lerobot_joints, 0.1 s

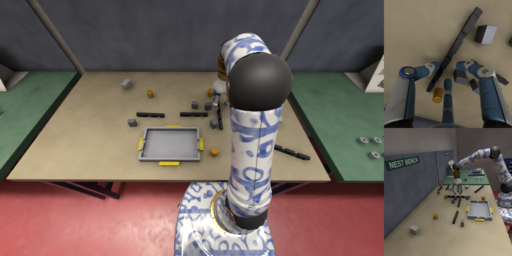R joints -26 20 -30 97 11 67 -96, 505 18 919, -1 0 -100, 1 100 0, 39, tips 0 -28 147, 24 13 147, -24 13 146. Torso joints 403. Base. Head 0 55. Camera 12 151 1416, 57 0 -82, 0 -100 0
{"j1.pos": -26.2, "j2.pos": 20.1, "j3.pos": -29.9, "j4.pos": 96.5, "j5.pos": 10.6, "j6.pos": 66.7, "j7.pos": -95.9, "grip.pos": 28, "thumb_x.pos": 0.0, "thumb_y.pos": -27.8, "thumb_z.pos": 146.8, "index_x.pos": 24.2, "index_y.pos": 13.4, "index_z.pos": 146.5, "middle_x.pos": -23.6, "middle_y.pos": 13.5, "middle_z.pos": 146.2, "t1.pos": 402.9, "forward.pos": 0.0, "left.pos": 0.0, "turn_left.pos": 0.0, "pan.pos": 0.0, "tilt.pos": 55.1}

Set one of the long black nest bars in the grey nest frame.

{"j1.pos": -26.1, "j2.pos": 20.3, "j3.pos": -29.8, "j4.pos": 96.9, "j5.pos": 10.7, "j6.pos": 66.2, "j7.pos": -96.0, "grip.pos": 28, "thumb_x.pos": 0.0, "thumb_y.pos": -27.5, "thumb_z.pos": 145.9, "index_x.pos": 24.6, "index_y.pos": 13.5, "index_z.pos": 146.6, "middle_x.pos": -23.9, "middle_y.pos": 13.6, "middle_z.pos": 146.3, "t1.pos": 402.9, "forward.pos": 0.0, "left.pos": 0.0, "turn_left.pos": 0.0, "pan.pos": -0.1, "tilt.pos": 55.0}
